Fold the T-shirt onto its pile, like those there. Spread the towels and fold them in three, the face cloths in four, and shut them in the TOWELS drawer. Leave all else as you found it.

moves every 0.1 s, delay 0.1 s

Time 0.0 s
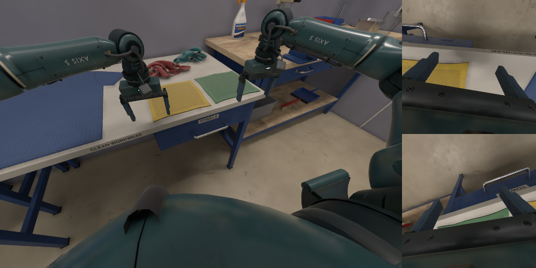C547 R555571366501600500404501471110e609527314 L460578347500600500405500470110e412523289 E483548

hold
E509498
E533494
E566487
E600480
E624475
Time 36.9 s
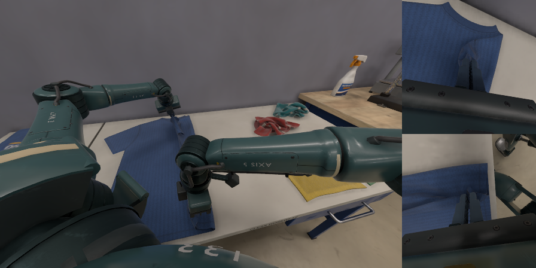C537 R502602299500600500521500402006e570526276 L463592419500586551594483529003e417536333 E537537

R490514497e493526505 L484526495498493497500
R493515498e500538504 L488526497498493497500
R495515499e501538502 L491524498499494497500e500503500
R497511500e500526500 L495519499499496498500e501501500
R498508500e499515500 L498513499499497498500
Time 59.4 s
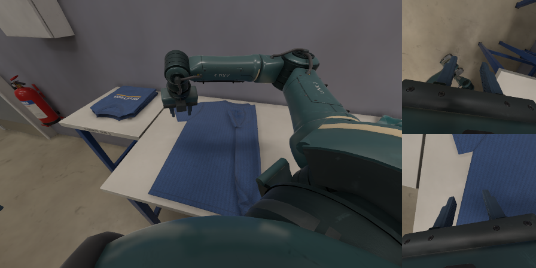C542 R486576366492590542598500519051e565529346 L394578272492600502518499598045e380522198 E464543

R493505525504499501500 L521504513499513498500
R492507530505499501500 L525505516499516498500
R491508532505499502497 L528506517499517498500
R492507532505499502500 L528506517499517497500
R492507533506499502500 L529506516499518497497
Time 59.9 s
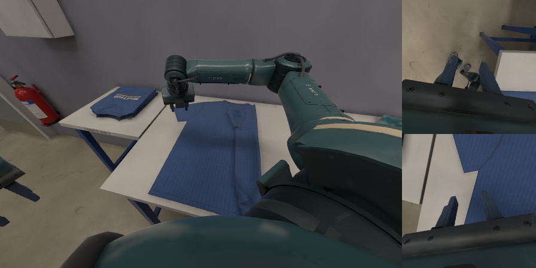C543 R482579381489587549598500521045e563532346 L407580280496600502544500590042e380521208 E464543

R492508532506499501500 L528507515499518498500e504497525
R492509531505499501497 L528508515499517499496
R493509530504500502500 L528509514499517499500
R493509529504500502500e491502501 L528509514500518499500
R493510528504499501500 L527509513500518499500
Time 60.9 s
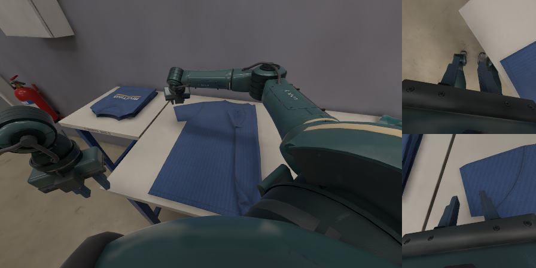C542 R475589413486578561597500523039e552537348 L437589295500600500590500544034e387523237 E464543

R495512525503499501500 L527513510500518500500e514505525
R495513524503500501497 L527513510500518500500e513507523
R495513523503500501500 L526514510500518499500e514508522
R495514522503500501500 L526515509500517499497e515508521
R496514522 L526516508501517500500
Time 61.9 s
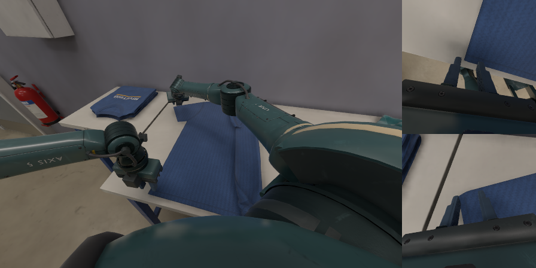C543 R470604436482572567597500525033e531549345 L464605304500600500598500482030e404532261 E464543

L506504501500504500500
R500501501
hold
hold
hold
hold
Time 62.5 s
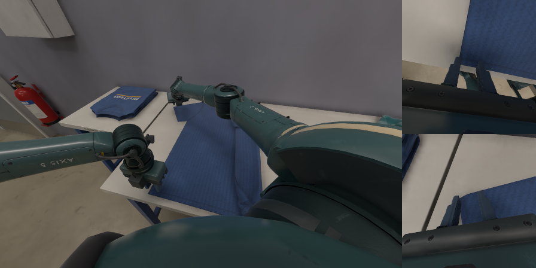C543 R470605438482572567597500525033e526551344 L466607305500600500597500477030e406533263 E464543

R501501500 L500502500
R501503500 L501504500
R501506501 L501506499
R500507501501500500500 L502507499500501500500
R500507500 L502508499
R500507500 L502507499
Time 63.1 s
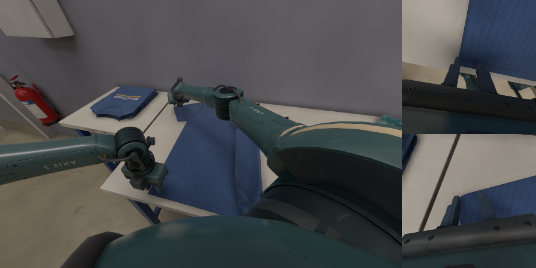C543 R471607438482572567597500525033e526552343 L466609304500600500597500477030e406534264 E464543

R500506500 L501506499
R500505500500501500500 L501505499
hold
hold
hold
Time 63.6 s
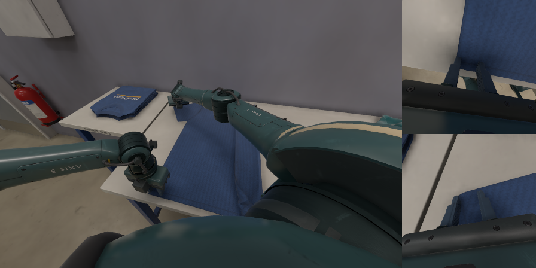C543 R471610438483572568597500524033e525553343 L467612304500600500597500476030e407536264 E464543

R500500501
R500501502 L500502500
R499502502 L500504500
R499503502 L500504500
R499503502 L500505500
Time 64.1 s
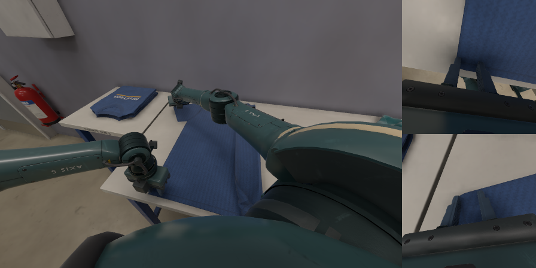C542 R470610439483572568597500524033e523554342 L467612304500600500597500476030e407536264 E464543

R499503502 L500504500
R499503502
R500503502
R500504501
R500504501
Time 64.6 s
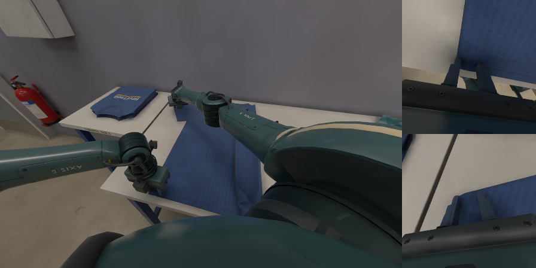C542 R470611440483571568597500524033e517555340 L467612304500600500597500476030e407536264 E464543

R500504501500500500493 L500503500500500500493
R501504501 L501504500
R502504501499500500490 L502504500500500500490
R502504500 L502504499
R502505500499500500493 L501504499499500500496
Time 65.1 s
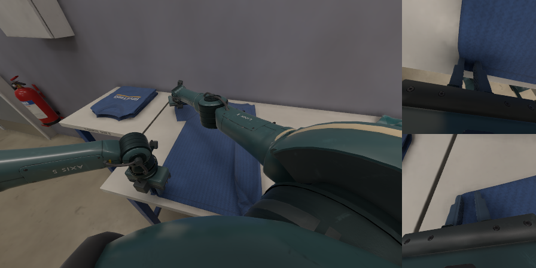C542 R471611440483571568597500524022e514555338 L468612304500600500597500476018e407536265 E464543

R503505501 L502503499
R502505501499500500495 L502504499500500500494
R503505501 L502504499
R502505500499500500497 L502504499500500501497
R503505501 L502504499
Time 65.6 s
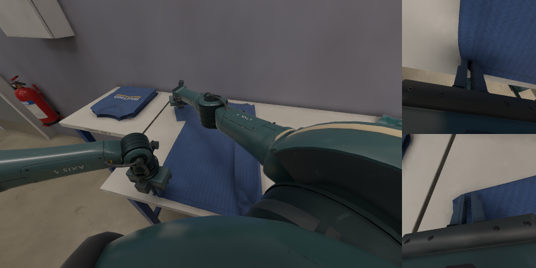C542 R472611441483571568597500524007e514555338 L469612304500600501597500476005e408537265 E464543

R503505500499499500495 L502504499499500500500
R503505500 L503504499
R502505500
L501504500500500500490
R502506500
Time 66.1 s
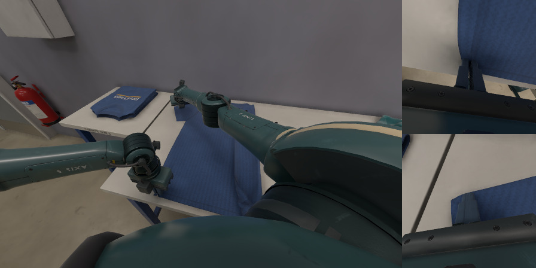C542 R473611441482571568597500525000e516555339 L469612304500600500597500476003e408536266 E464543

hold
hold
hold
R501503499499501499510e506499503
R502500498499501498512e516497507
R502498496
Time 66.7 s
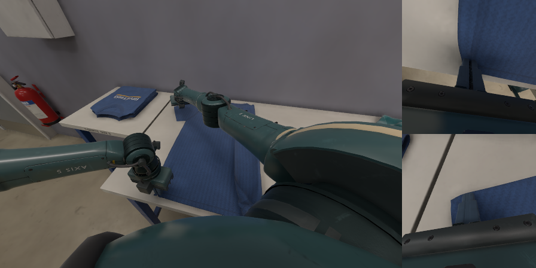C542 R473611441482571568597500525001e517555340 L470612304500600501597500476003e408536266 E464543

R502496494499500500516
R501497494499500500500
R501499495499500500518
R500500496
R501500497500500500513
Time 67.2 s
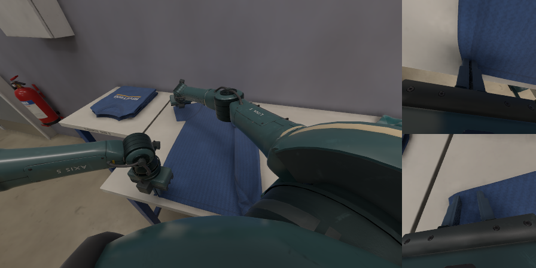C542 R473609438483572567597500524035e527553344 L470612304500600500597500476003e408536265 E464543

R500502497
R500503498
R500505499
R500506500
R500505500
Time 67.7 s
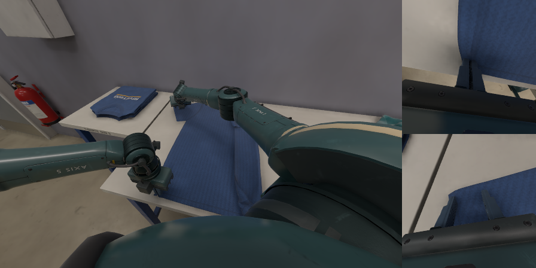C542 R473610437483572567597500524048e530553344 L470612304500600500597500476003e408536265 E464543

hold
hold
hold
R500504500
hold
R500505500
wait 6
R500506500499500500490
R501505500499500500490
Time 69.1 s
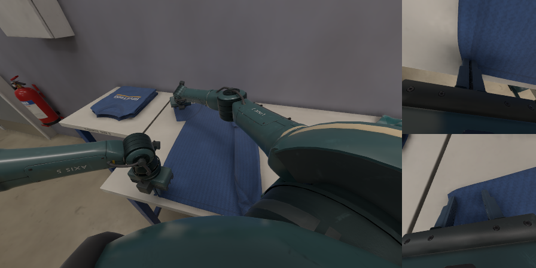C542 R473611437484572568597499524048e529553344 L469612304500600501597500476003e408536266 E464543

R502505500499500500490
R502506500499500500496
R502505500499500500490
R502505500
R502506500499500500495
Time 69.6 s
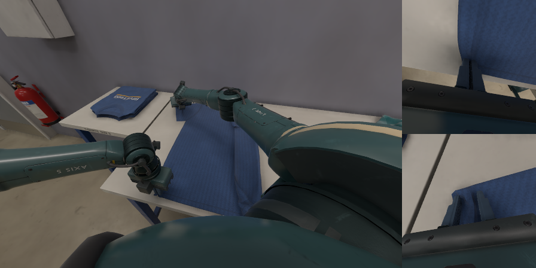C542 R474611438484572568597499524028e530553345 L469612304500600501597500476003e408536266 E464543

R503505501
R503505500499500500493
R503506501
R502506500499500500494
R503505500
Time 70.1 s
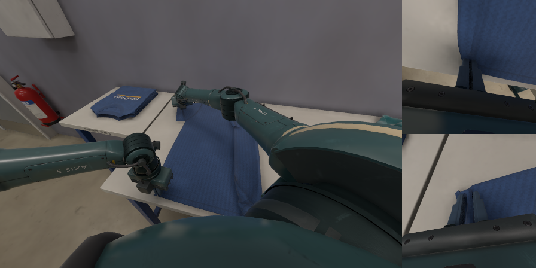C542 R475611438484572568597499524016e531553345 L469612304500600501597500476003e408536266 E464543

R503505500499500500496
R503506501
R503506501
R503505500
R504505501 L500504499499500500500
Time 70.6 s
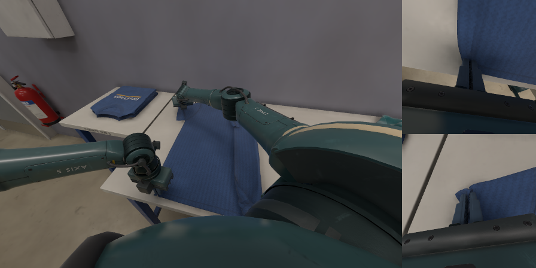C542 R476611438483572568597500524005e532553345 L469612304500600501597500476003e408536266 E464543

R503506501
hold
hold
R501505500
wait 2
R502500500498501500500 L501502500
R503494500498502500500 L501499499
R505485499498503501500 L502495499500500501500
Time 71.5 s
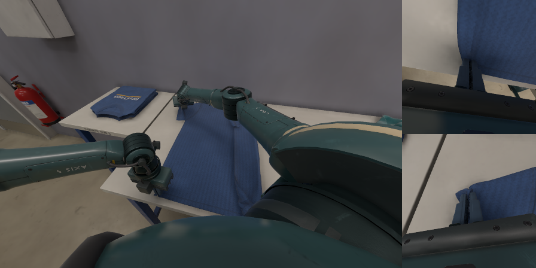C542 R477611438484572567597500524005e533553345 L470612304500600500597500476003e408536265 E464543

R506478498497504502495 L503492499500500502500
R510474498496505502500 L505489499500500502500
R513473497496505502500 L506488499501500502500
R518475495497504502500 L508489498501500502500
R521477494497504502500 L509490497
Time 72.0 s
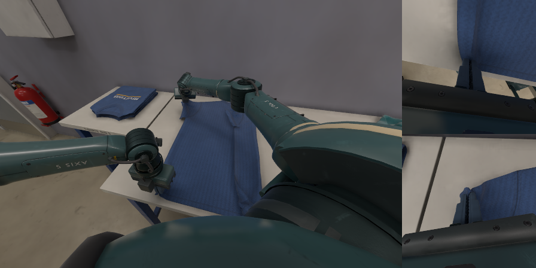C543 R482599437486576564599504516004e540546347 L472608303497600501597503477003e410533266 E464543

R524480495497505503500 L510491497500500502500
R524482494497505503500 L510492497
R526484493497504502500 L512493498500500502500
R527485493497504502500 L512493498
R528487493497504503500 L512494497500500501500
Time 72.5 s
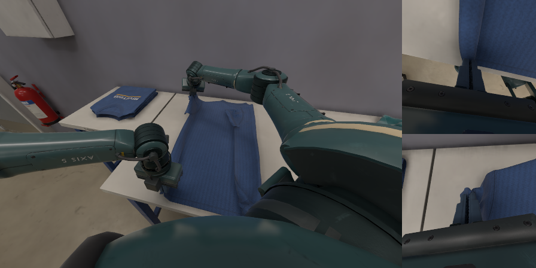C543 R494589434488578561599509508004e555540348 L477603301494600501597506477003e415530269 E464543

R529489493498504503500 L512495496500500501500
R529491493498504502500 L513496497500501502500
R529492493498504502500 L513496497501500502500
R530494493497504503500 L513496497
R530496493498504503500 L513497497500500501500
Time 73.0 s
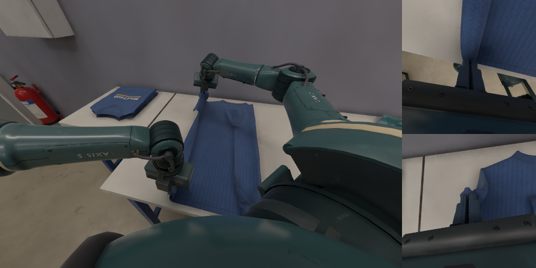C543 R510583430489580559599514500004e570538345 L484600300491600502597509476003e421528272 E464543

R530498492498504503500 L513499497500500502500
R531500492498504503500 L513500496
R531502492498504503500 L513500496501500501500
R531503493498505502500 L513500497500500501500
R530504493498505502500 L513500497500500502500
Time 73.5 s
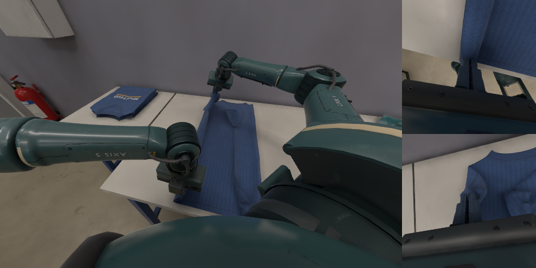C543 R526582425488581557598520492004e585538339 L491599298489599503597512477003e427527275 E464543

R529505492498504503500 L513501497
R530507492498504504500 L513502497501500501500
R529509493498505504500 L513503497500500501500
R527512493498505503500 L512505497500500502500
R527514494499505503500 L511506497
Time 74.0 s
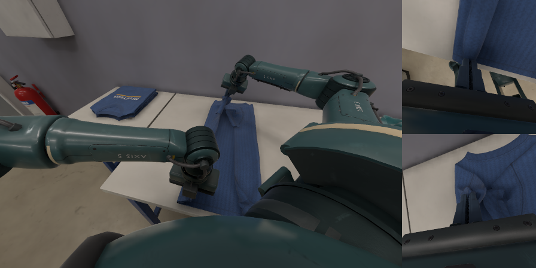C543 R542585421488583555595525483004e596539332 L498600296486599503596514477003e435528278 E464543

R526517494499505504500 L511506497501500502500
R524519494499506505500 L511507497
R520522494498506505500 L509509498501500502500
R517525495498506505500 L507510498500500502500
R513525497499506504500 L505510498500500502500e508515503
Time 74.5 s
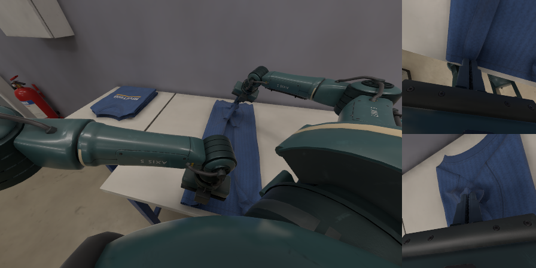C543 R555595418487583555591532473004e603540325 L504604295483598504596518477003e442529280 E464543

R509524498499506504500 L504509499e501524502
R505519499499505503500 L502508499501500501500e500522501
R503514499500503503500 L501506500e501516501
R501506499 L501502500e501509500
R501503499500501500500
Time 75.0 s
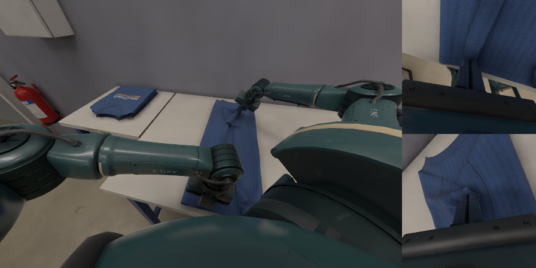C543 R560605417486583555586537465004e605541324 L506608294480598504595520477003e444538280 E464543

R500501500
hold
hold
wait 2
R500500500500500500510 L500501500500500500510
R500500500500500500513 L500501500500500500508
